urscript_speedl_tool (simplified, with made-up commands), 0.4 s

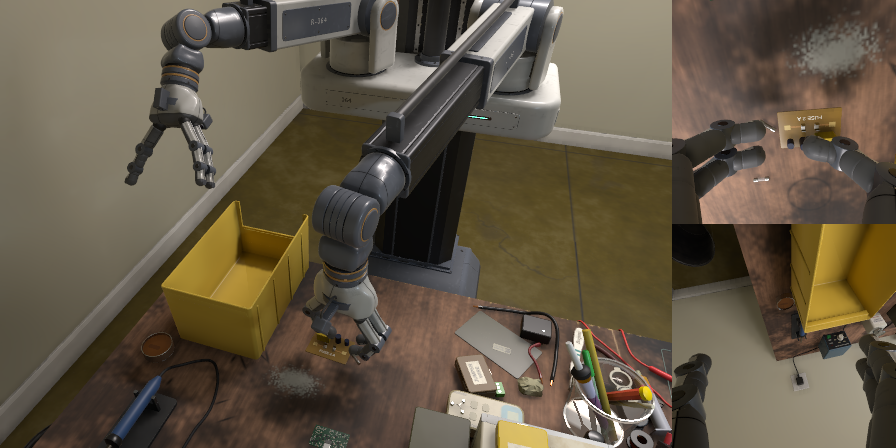R -274 418 658, -9 72 -69, 93 -18 -32, 126, tips 0 -75 146, 12 74 147, -12 74 147. L 11 597 467, 0 100 0, -87 0 49, 29, tips 0 23 129, 12 -22 131, -12 -22 131. Camera 638, 0 62 79, 100 0 0

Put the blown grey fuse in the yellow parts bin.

right: speedl(in_tool([-0.011, -0.148, -0.063, 0.16, -0.05, 0.18]), a=5)
right: rq_move(0)
right: set_thumb([0.000, 0.000, 0.000])
right: set_index([0.000, 0.000, 0.000])
right: set_middle([0.000, 0.000, 0.000])
left: speedl(in_tool([0.000, 0.000, 0.000, 0.00, 0.00, 0.00]), a=5)
left: rq_move(197)
left: set_thumb([0.000, 0.000, 0.000])
left: set_index([0.000, 0.000, 0.000])
left: set_middle([0.000, 0.000, 0.000])
